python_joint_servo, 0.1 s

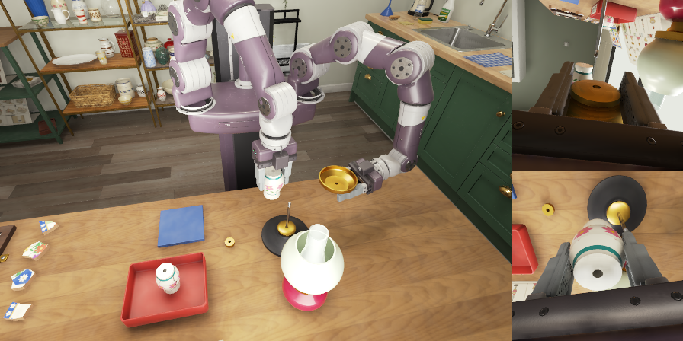R joints -27 19 25 94 0 43 18, 413 -7 1037, 0 -1 -100, -17 99 0, 57. L joints 34 55 27 89 -116 -81 8, 403 183 961, 16 -96 -22, 99 16 0, 55. Torso joints 772. Base. Camera 901 -139 1525, -73 13 -67, 18 98 0
right.servo_j([-0.476, 0.326, 0.436, 1.633, -0.005, 0.749, 0.308])
right.gripper.move(0.057)
left.servo_j([0.598, 0.965, 0.472, 1.549, -2.029, -1.420, 0.136])
left.gripper.move(0.055)
torso.move(0.772)
base.move(0.000, 0.000, 0.000)

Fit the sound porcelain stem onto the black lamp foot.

right.servo_j([-0.534, 0.407, 0.403, 1.537, 0.002, 0.791, 0.360])
right.gripper.move(0.052)
left.servo_j([0.598, 0.964, 0.472, 1.550, -2.030, -1.422, 0.135])
left.gripper.move(0.051)
